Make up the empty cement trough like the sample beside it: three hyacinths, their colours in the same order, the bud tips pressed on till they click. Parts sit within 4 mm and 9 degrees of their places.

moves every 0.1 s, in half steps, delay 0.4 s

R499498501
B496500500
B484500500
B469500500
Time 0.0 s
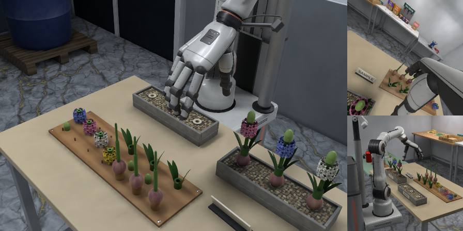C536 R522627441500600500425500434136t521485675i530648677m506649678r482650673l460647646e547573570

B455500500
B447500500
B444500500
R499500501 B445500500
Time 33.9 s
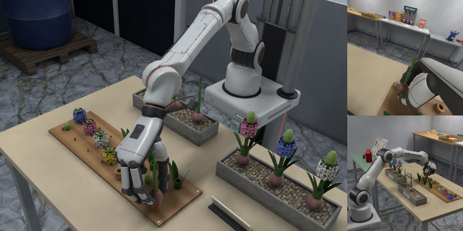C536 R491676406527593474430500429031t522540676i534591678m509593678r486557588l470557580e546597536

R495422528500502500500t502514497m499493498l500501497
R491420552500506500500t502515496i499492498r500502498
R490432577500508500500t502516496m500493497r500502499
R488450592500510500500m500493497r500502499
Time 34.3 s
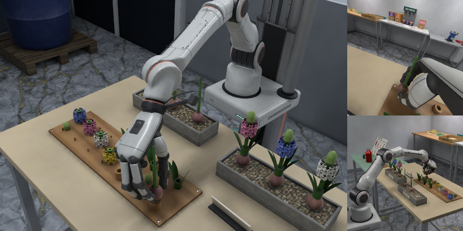C536 R491672406527593474430500429031t522539676i534590678m509592678r486558584l470558576e547596537

R484468602501512499500t501515496r499502499
R484478605501512499500
R484486605503512500500
R486492606503514500500
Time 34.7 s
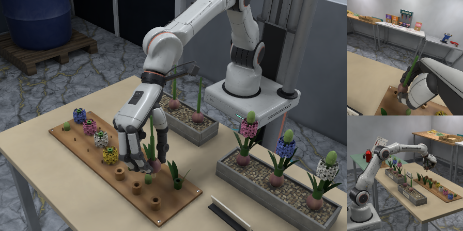C536 R490654416525593472427499431030t522540676i534591678m509592678r486559580l469559573e551588546

R484496608503514500500
R484498608503514500500
R484502605504514499500
R486506606504516499500
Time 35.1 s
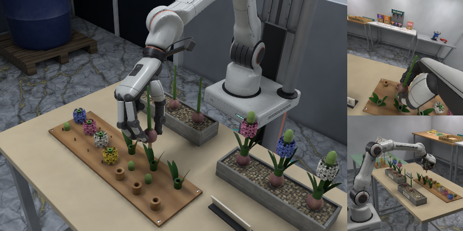C536 R487649435523592469422499438030t522540676i534591678m509592678r485561579l469559572e558579562

R486508606503516500500
R486508606503514500500
R486510606503514500500
R486512603501514499500
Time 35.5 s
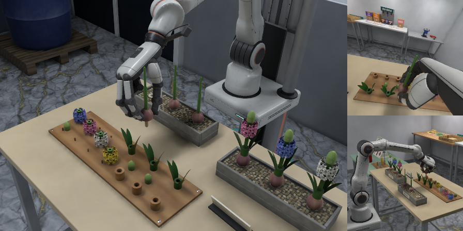C536 R483648458519592467415499447030t522540676i534591678m509592678r485561579l469559572e567574576

R484514605503514500500
R484514605503512500500
R484516602503510500500
R484518602504510499500
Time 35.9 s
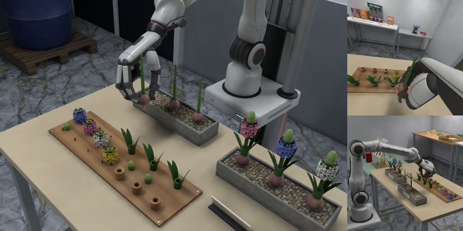C536 R479650483515592465409499459030t522540676i534591678m509592678r485561579l469559572e577572587

R486516592504508499500
R488514578503506500500
R492510554
R495506531
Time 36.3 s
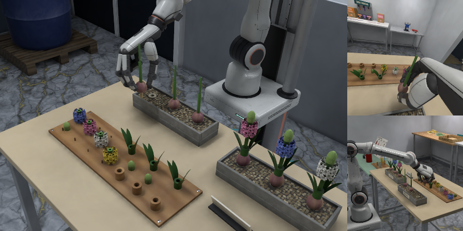C536 R475653506511592463405499468030t522540676i534591678m509592678r485561579l469559572e586572592

R497504514
hold
R500500503
hold
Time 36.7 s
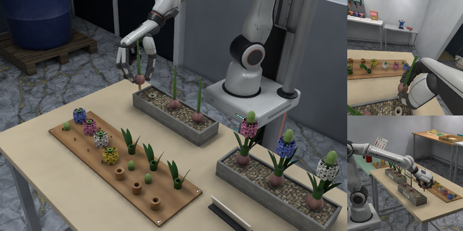C536 R472656522510592463404500473030t522540676i534591678m509592678r485561579l469559572e591573593

hold
hold
hold
hold
R500500500
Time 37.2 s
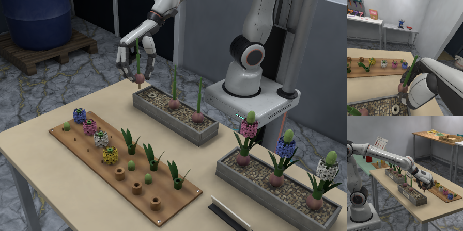C536 R472657524510593464404500473030t522540676i534591678m509592678r485561579l469559572e591573593

hold
R500500500
R500500500
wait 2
R509500503i498491497
R520502505
R534504511500500503500
R544508512501500504500
R544516512503500506500
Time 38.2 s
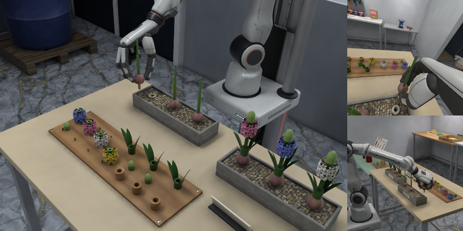C536 R472657524510593464404500473030t522540676i534591678m509592678r485561579l469559572e591573592

R537526511
R524530507501500501500
R509526503
R501522501
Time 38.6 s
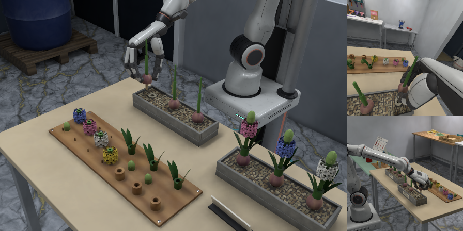C536 R479658526508593464404498473030t522540676i534590678m509592677r485561579l469559572e598574595

R499518501
R500522500
R500524500
R501524501
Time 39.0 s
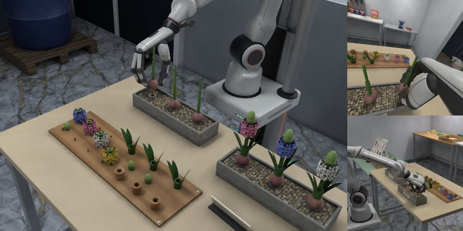C536 R484665527506594466404496473030t522540676i534590678m509592677r485561579l469559572e603576597

R501518501
R500514500
R500510500
R501506501
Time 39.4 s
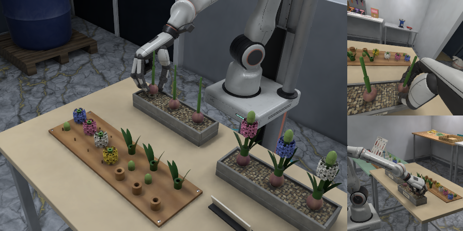C536 R484670527506594466404497473030t522540676i534590678m509592677r485561579l469559572e601575597

R501504501
hold
hold
R500502500t501508498i499495499m500496499
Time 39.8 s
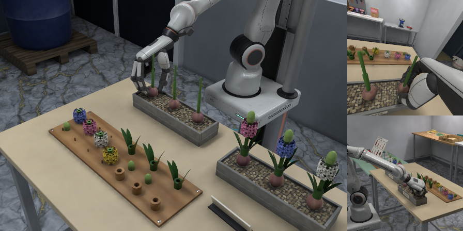C536 R484672528506594466404496473030t522540676i534590678m509592677r485561579l469559572e599575596

R500500500t499500500i500499500m500499500
Rt500499500i500501500m500501500
Rt500499500i500502500m500502500
Rt500498500i500502500m500502500
Rt500497500i500503500m500503500
Rt500497500i500503500m500504500
R500498500t500499500m500503500
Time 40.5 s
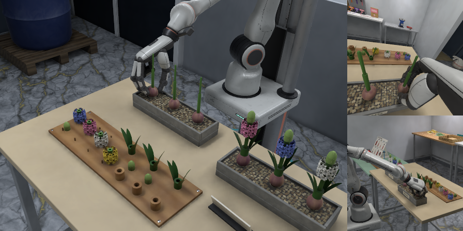C536 R484672528506594466404496473032t522539676i534591678m509593678r485561579l469559572e599575596

R500496500t500499500i500503500r500498506l501498505
R500490500r500498505l500498504
R500484500r501497509l500497508
R500468500l500499505
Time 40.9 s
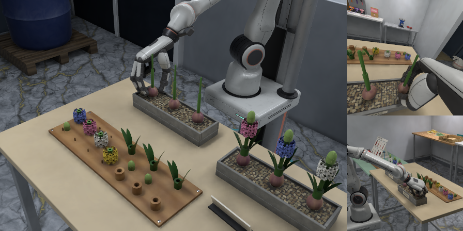C536 R484672528506594466404497473038t522536676i534595678m509596678r485561579l469559572e599575596

R501454501r500500505l501500504
R499448501r500500503l501500502
R499452501r500500503l501500502
R500464500r500500503l501500502
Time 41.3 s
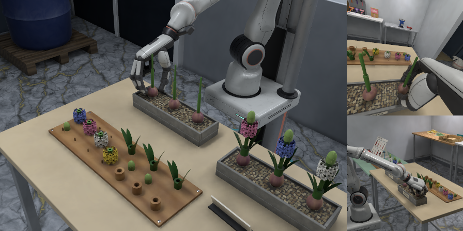C536 R484671527506594466404496473042t521535676i534598678m509598678r486559584l469557577e600575596

R500478500l501500502
R499490499r500500501
Rl500499501
hold
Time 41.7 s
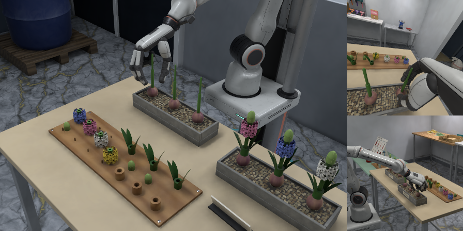C536 R484660528506594466404496473042t521535676i534598678m509598678r486557592l469556582e604576598

hold
Rt500499500i500501500
Rt500494502i500508502m500503501r500499501
Rt499479503i499522503m500516502r499497517l501498505
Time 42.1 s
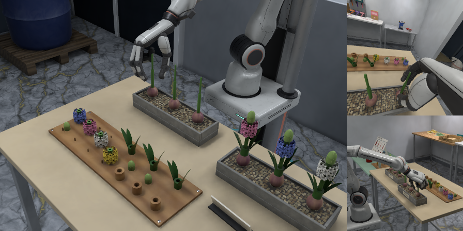C536 R484657527506594466404496473042t521535676i534598678m509598678r486557594l470555585e605576598

Rt500463502i497539501m499530503r498511552l501500536
Rt500459497i496538497m497538500r493562575l496533565
Rt501472495i497524495m497531498r497591556l489583555
Ri498511497m498520497r499566523l489587520
Rr501530500l495553494
Rr500513498l500519492
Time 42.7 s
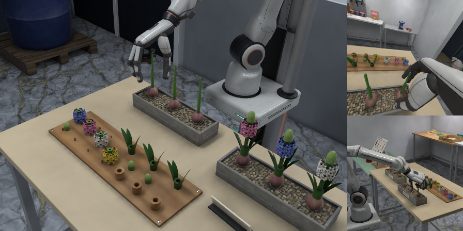C536 R484657527506594466404497473085t521513680i533623682m509615680r485554618l471551597e605576598

Rt500499500l500506497
Rr500506499
hold
hold
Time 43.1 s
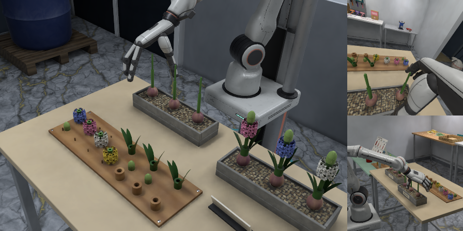C536 R484657527506594466404497473136t522485675i530649677m506648678r482639675l460641649e605576598

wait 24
R501494501t500507501i500495501m500498500r500499500l500499501
R500488500t500513501i500489501m500493500r500493500l501495503
R500480500t500516501i500486501m500488500r500489500l501492505
R499472499501498501500t500514500i500488500m500488500r500489500l501492504
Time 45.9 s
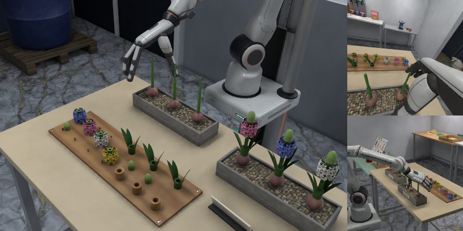C536 R484657527506594466404497473136t521484675i530649677m506649678r482650673l460647646e605576598

R499460496t500514500i500488500m500488500r500489500l500493503
R498452493503498503500t499514500i500489500m500488500r500489500
R497444486504496504500t500516500i500488500m500488500r500489500l500495502
R495442476506494503500t500513500i500488500m500488500r500489500l500493503
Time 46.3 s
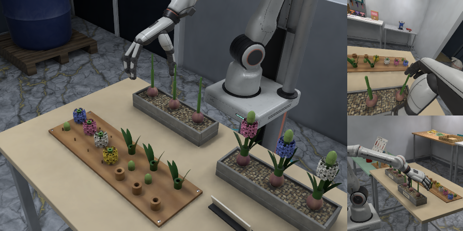C536 R484654527506594466404496473116t522499676i529635678m506639678r482640673l461640650e605577598

R495446465506494503500t500510500i500488500m500488500r500489500l500488503
R494454455506494506500t500508500i501488500m500488500r500488500l500485502
R491464446506494506500t500507500i501488500m500488500r500488500l500486500
R489476439506492506500t500507500i500488500m500488500r500488500l500489500
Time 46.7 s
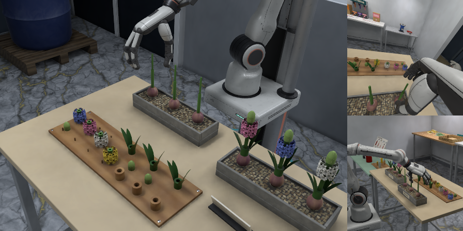C536 R484645526505595468404495471087t521515676i529622678m506625678r482628673l461634652e606577599

R491490435506492506500t500507500i500495500m500489500r500488500l500488500
R491500435504494507500t500501500i500496500m500495500r500494500l500489500
R491508435504494507500t500502500m500496500r500494500l500495500
R489512436504492507500t500498500i500499500m500499500l500497500
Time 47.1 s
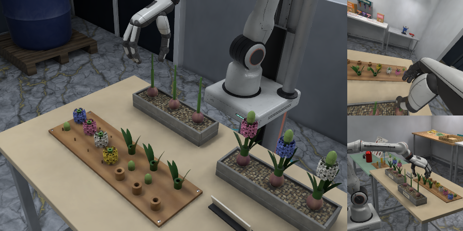C536 R482634515503596474406493466056t521528676i530604678m506608678r482611673l461615655e600575600

R489518436504492507500t500504499i500498499m500498499
R491522438506492508500t500501500i500499500m500499500
R494524441507492507500t500502500i500498500
R492526442504494507500t500507499i500496500m500498500
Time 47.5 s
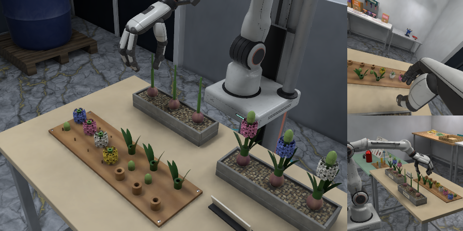C536 R480634502500598479408491461046t521532676i530599678m506600678r482602673l461603655e590573597

R491530444503494506500t500501500i500501500m500501500
R491532444504494507500m500501500
R492534445504494507500
R494536446504494504500
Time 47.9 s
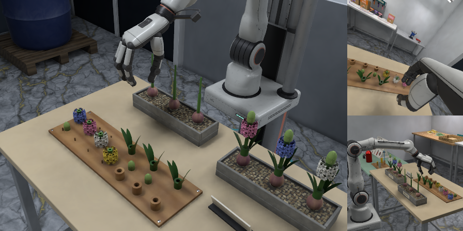C536 R477639488496599485411489455042t521534676i530597678m506598678r482599673l461602655e580572590

R492538451504494504500
R492538453503494506500
R494536458503496506500
R495532465501498504500
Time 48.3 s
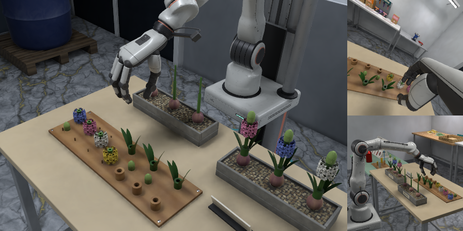C536 R475646475492599489414488450041t521535676i530598678m506598678r482599673l461602655e573573581

R495528476500498503500
R497522486
R500514492
R500508497
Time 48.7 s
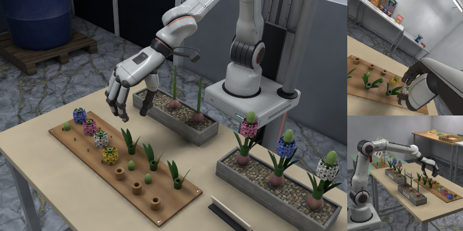C536 R473656464489599493417487446042t521535676i530598678m506598678r482599673l461602655e566575572

hold
R500500503
hold
hold
